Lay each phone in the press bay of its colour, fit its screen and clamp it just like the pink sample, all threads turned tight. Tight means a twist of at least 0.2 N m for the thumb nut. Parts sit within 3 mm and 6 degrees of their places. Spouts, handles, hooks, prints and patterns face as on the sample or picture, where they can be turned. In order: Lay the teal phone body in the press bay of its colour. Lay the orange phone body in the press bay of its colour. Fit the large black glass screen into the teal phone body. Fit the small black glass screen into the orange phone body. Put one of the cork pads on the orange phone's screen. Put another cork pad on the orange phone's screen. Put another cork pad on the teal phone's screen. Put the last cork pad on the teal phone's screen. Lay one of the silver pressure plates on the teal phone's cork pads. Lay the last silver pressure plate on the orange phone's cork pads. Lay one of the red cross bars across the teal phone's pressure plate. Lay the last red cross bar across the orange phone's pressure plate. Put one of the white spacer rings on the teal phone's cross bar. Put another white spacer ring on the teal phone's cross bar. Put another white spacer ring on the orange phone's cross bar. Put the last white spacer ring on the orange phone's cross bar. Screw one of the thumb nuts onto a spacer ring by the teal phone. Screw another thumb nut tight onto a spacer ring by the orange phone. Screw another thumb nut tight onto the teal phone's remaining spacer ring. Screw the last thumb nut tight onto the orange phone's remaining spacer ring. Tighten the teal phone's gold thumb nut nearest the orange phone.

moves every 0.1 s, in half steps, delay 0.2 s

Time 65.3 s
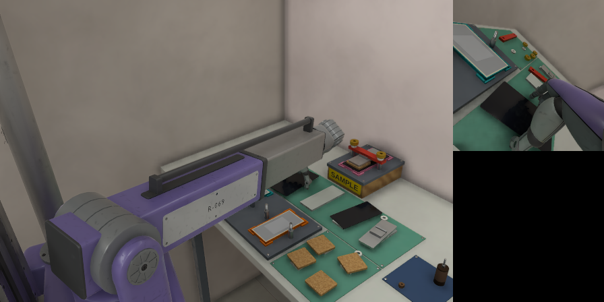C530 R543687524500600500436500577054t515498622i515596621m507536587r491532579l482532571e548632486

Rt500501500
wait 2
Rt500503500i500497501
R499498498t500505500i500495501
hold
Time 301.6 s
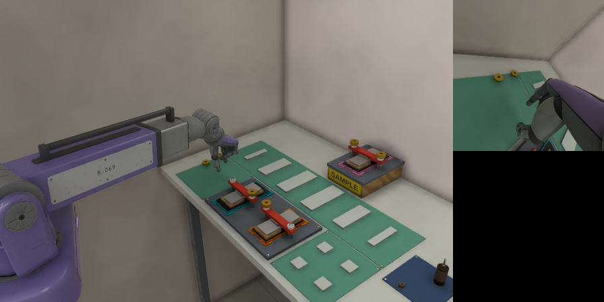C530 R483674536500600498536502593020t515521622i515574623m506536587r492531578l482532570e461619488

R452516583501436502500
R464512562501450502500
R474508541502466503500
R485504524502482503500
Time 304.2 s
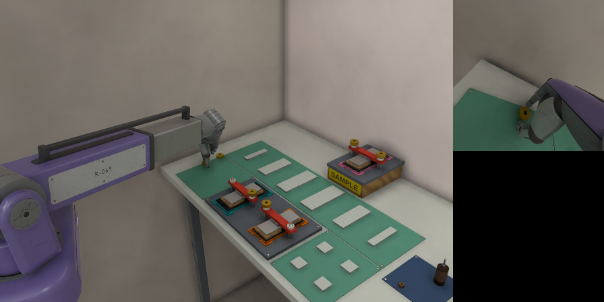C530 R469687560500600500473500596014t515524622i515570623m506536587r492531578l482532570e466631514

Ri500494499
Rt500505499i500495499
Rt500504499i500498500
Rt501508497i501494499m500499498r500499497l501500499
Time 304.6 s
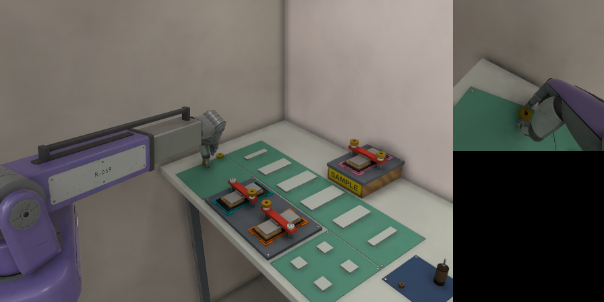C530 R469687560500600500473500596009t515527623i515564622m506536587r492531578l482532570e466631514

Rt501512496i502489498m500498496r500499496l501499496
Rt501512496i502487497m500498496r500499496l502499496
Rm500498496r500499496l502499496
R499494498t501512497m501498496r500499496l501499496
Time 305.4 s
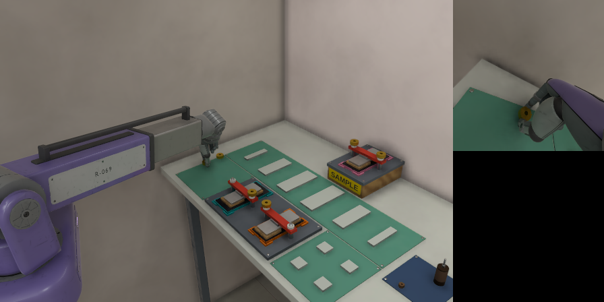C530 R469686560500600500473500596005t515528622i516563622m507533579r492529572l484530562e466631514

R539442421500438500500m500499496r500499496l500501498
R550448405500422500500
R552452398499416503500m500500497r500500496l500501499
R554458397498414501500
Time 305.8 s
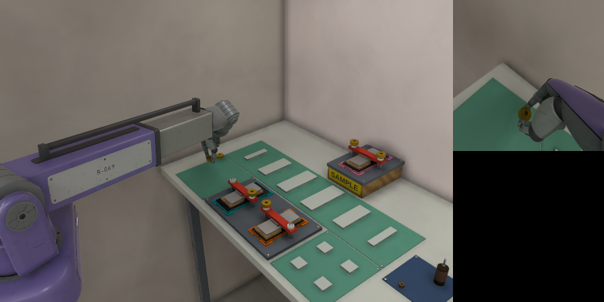C530 R477674546501600500437500578004t515528622i516563622m507532574r492528567l484530558e480621507

R554464397498414501500
R550474402498420501500m500501498r500500497l500500499
R541482417497434502500
R531490439496450501500
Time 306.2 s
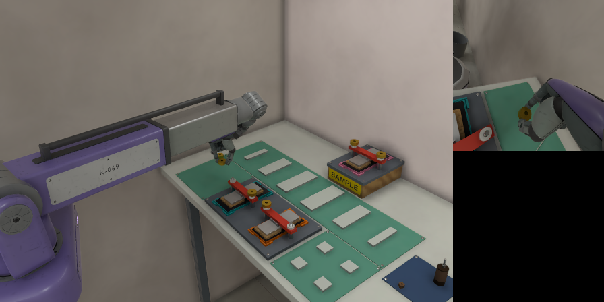C530 R486668528500600501406500535005t515528622i516563622m507532572r492528566l483531557e494616504

R520500461497468499500
R511504476497480499500
R506504487497490499500
R503502493
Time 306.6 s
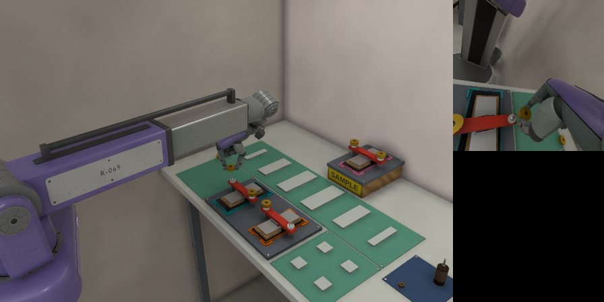C530 R492667517500600500400500505005t515528622i516563622m507533571r492528564l483531556e501614502

hold
hold
R499498498500498500500
hold
hold
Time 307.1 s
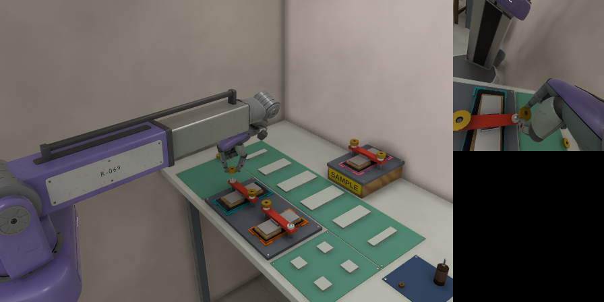C530 R493668516500600499400500502005t515528622i516563622m507533571r492528564l483531556e502615502

hold
R499498496
R498500494
R497508495
R498514497
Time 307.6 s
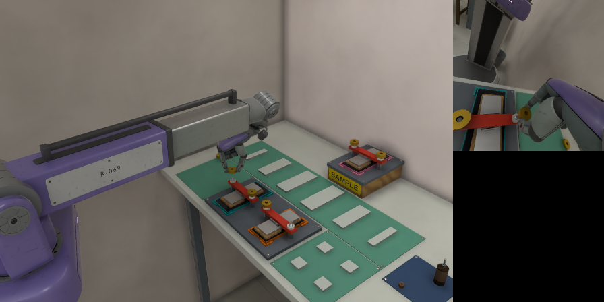C530 R493668516500600499400500501005t515528622i516563622m507533571r492528564l483531556e502615503

R499516498
R501516497
R499516498
R499514498500504500500
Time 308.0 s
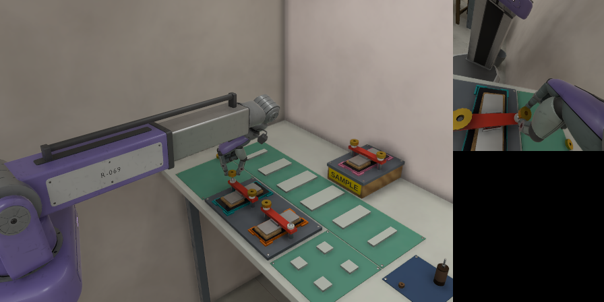C530 R493671515500600499400500501005t515528622i516563622m507533571r492528564l483531556e502618502

R499506498500526500500t503513496m500500499r499501499l501500501
R499500498502554499500
R499500498502584499500
R501500497500604500500
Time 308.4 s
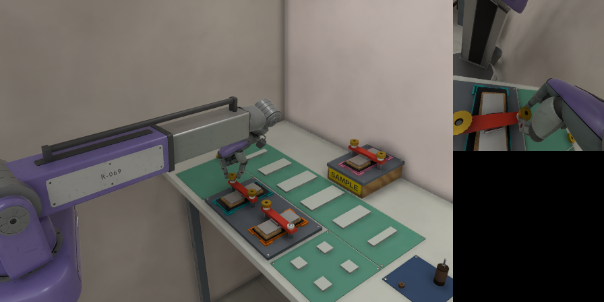C530 R493673515500600499401500513005t515528622i516563622m507533570r492528564l483531556e502620501

R501500497500616500500
R501498497502618499500
R501498497502616499500
R501500497502618499500
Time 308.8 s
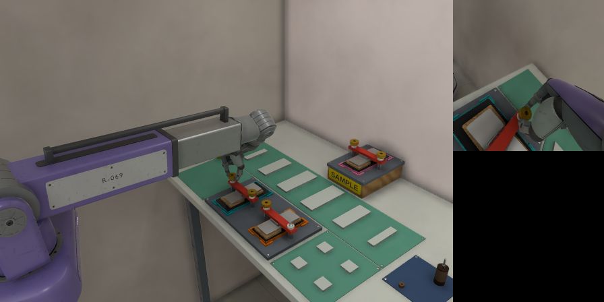C530 R493673516500600498442501582005t515528622i516563622m507533570r492529564l483531556e492620480

R501500497501616497500
R499498496501614497500
R499498496502612496500
R499498496502608496500
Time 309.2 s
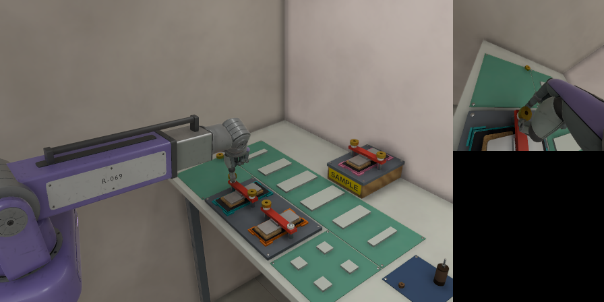C530 R493673515499600498511502599005t515528622i516563622m507533570r492529564l483531556e478619473

R499498498501594497500
R499498498501580497500t502511497
R499498498501550497500
hold
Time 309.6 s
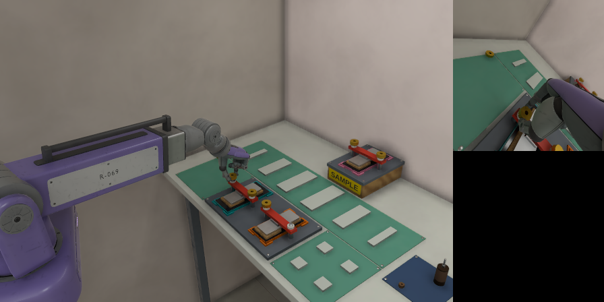C530 R494673515499600500578501563005t515529622i516564622m507533570r492529564l483531556e458619476

hold
hold
hold
hold
R499500498
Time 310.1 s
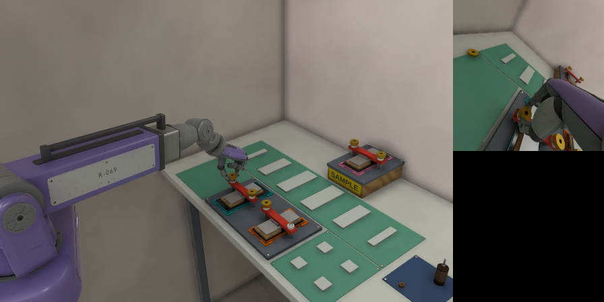C530 R494673515500600500583500556005t514528622i516564622m507533570r492529564l483531556e456619478

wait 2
R498500497500502500500t503510498i501489498l500500501
R495500496t501504499i500496499r500500499
Rt500499500i501500500r501500500l501500500
Ri501500500r501500500l501500500
Rt500498500r499500500
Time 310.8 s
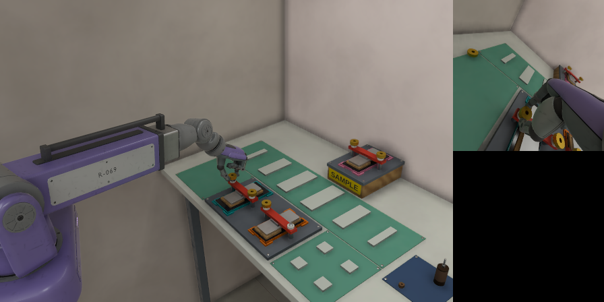C530 R493673515500600500583500555005t514529622i515565623m507533570r492529564l483531556e456619478

R502498499t500498500i499500500r499500500
R511498512t500497500i499501500
R520498527t500494500i499506500m500500503r500500502l500500502
R521498532t501492500i500510500m500500507r500501507l500499505
R517500529502502499500t503497499m500502511r500501505l499501507
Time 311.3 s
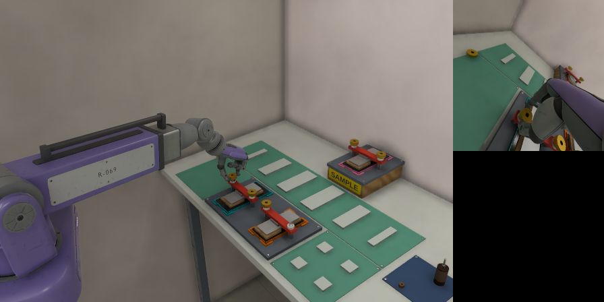C530 R494674517500600499583501555013t513522622i515567623m507533570r492529565l483531556e456619479

R520500523t504503499i500505500m500502507l499501510
R527500516502500499500t501505499m500501503r500501503l500502509
R531498503t499505499i500501500m499501503l500501506
R531496492t497505499r499501503
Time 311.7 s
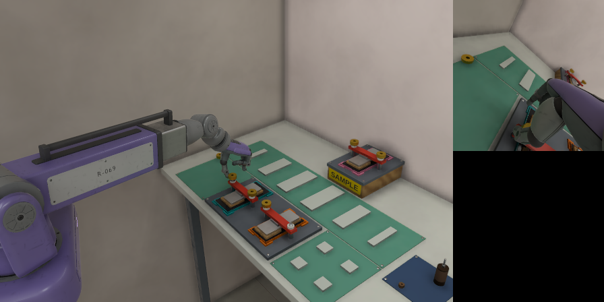C530 R498674523500600500584500554027t518513622i515577623m507534580r492530571l482531565e460620485

R524496479t494506499m500501503r499501503l500501502
R516498470t490504499m500501503r499501503l501501502
R504500466t488499500m500501503
R492500467t489494501m500501503
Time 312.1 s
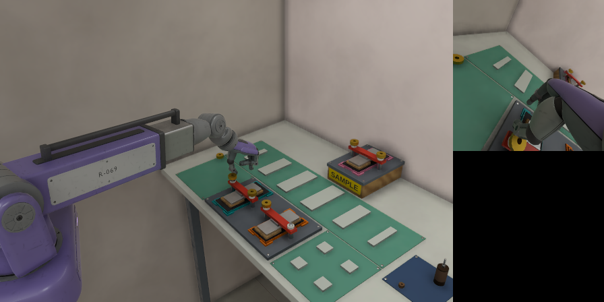C530 R503673522500600500584500554018t523523621i515577623m506535583r491531576l481532570e465620485

R480500473t492490502r500500501
R473500484t496489502
R470500498t500490502
R472498509t502494501
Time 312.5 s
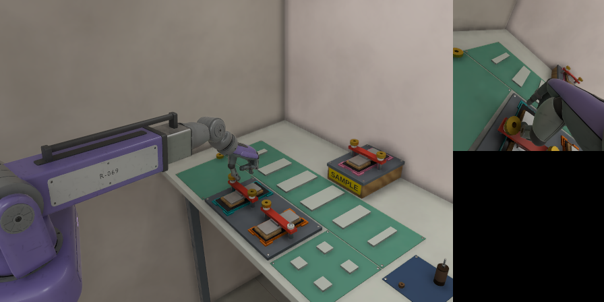C530 R501674516500600500584500555021t509521621i515577623m506536586r491532578l481532570e464620480

R481498518t505496501
R491498525t506500500
R503498527t507502500
R515498523t508505499
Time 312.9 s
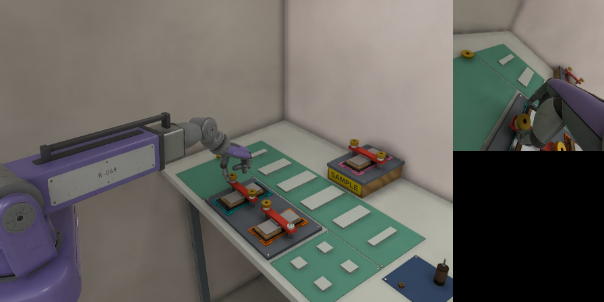C530 R496674518500600500584500555030t508511622i515577623m507536586r491532578l482532571e459620481

R527500516t505507499
R532498505t501509499
R531498492t498508499
R526498481t495508499
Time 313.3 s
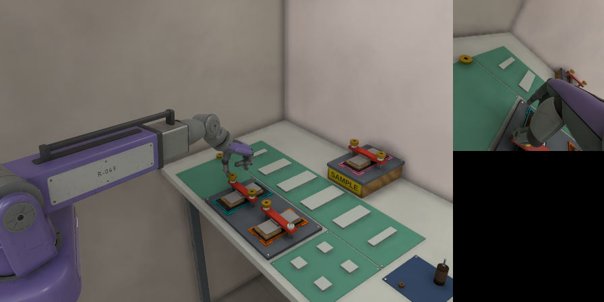C530 R499674523500600500584500555030t520512622i515577623m507536586r491532578l482532571e461620486

R516498470t492505499
R506500465t490500500
R494500466t489495500
R481500472t491490501
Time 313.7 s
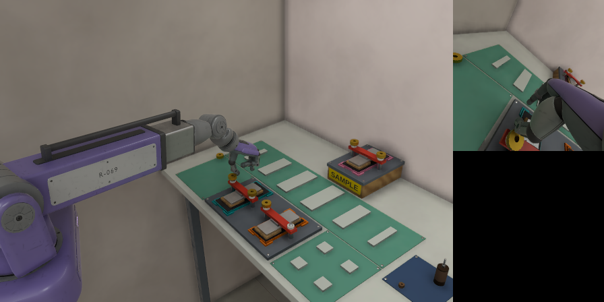C530 R503674520500600500584500554015t521527620i515577623m507536586r491532578l482532571e465620484

R473500484t495488502
R469500497t499488502
R472500509t502490502
R479498519t505494501
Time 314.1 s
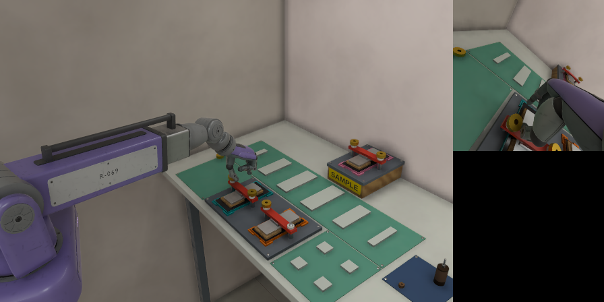C530 R500674516500600500584500555021t508520621i515577623m507536586r491532578l482532571e462620479

R491498525t507498501
R500498529t509501501
R514500524t509504500
R525500517t506507499
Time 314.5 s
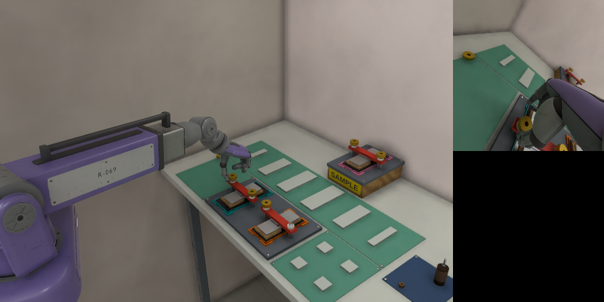C530 R496674520500600500584500555032t510510623i515577623m507536586r491532578l482532571e459620482

R531498503t503509499
R531498492t499509499
R524498479t496506499
R517498472t493505499
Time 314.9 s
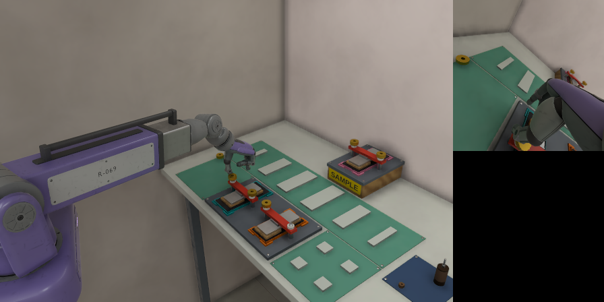C530 R501674523500600500584500555026t523516622i515577623m507536586r491532578l482532571e464620486

R507500467t491500500
R494500466t489495501
R481502472t490490501
R472502483t493487501
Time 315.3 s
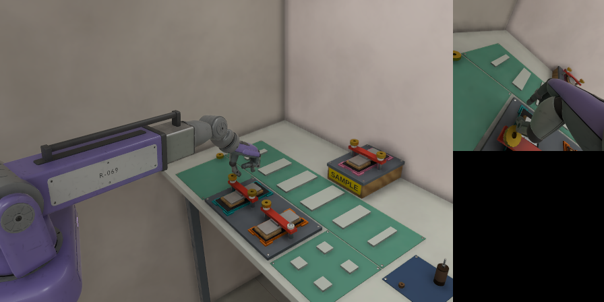C530 R503674519500600500584500554013t519528620i515577623m507536586r491532578l482532571e465620483

R469500497t497486502
R471500507t501489502
R478498517t505493501
R488498525t507497501
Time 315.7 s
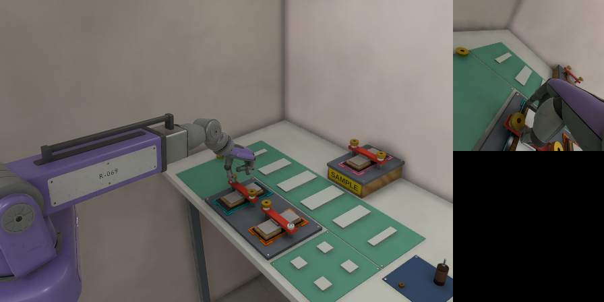C530 R499674516500600500584500555025t507517621i515577623m507536586r491532578l482532571e461620479

R502498528t507501500
R514500524t507505500
R523500516t505508499
R530498506t502509498
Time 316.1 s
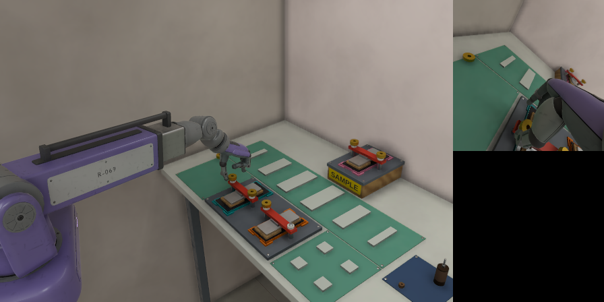C530 R497674521500600500584500555032t514509623i515577623m507536586r491532578l482532571e459620483

R531498492t499509498
R527498482t497508498
R518498483t493506499
Rt491501500
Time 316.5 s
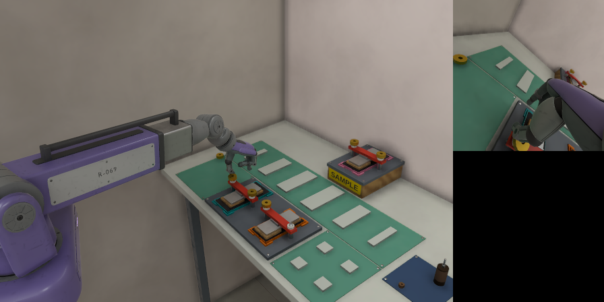C530 R502674522500600500584500554021t523521620i515577623m507536586r491532578l482532571e464620485

Rt491498500
Rt493497500
Rt494495501
Rt495494501
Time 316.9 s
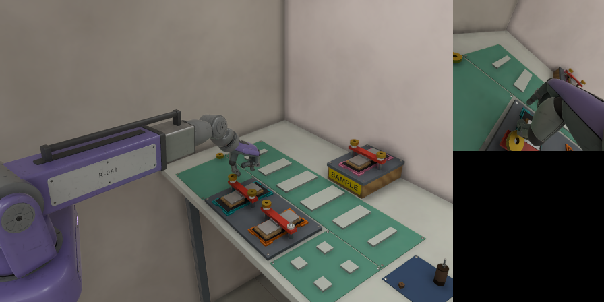C530 R503674522500600500584500554017t516524620i515577623m507536586r491532578l482532571e465620485

Rt496493502
R500500486t498493502
R500500474t499492502
R493500468t499491501
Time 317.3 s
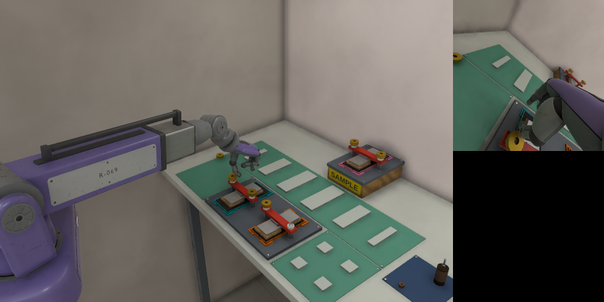C530 R503674522500600500584500555018t513523620i515577623m507536586r491532578l482532571e465620485

R483500471t500489501
R475500481t501489501
R470500491t503490501
R472500504
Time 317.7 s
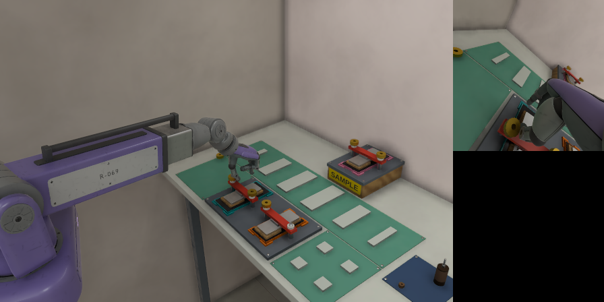C530 R502674516500600500584500555023t511519621i515577623m507536586r491532578l482532571e464620480

R476498514t506497501
R486498522t506502500
R496498527t505505499
R509498525t504507499
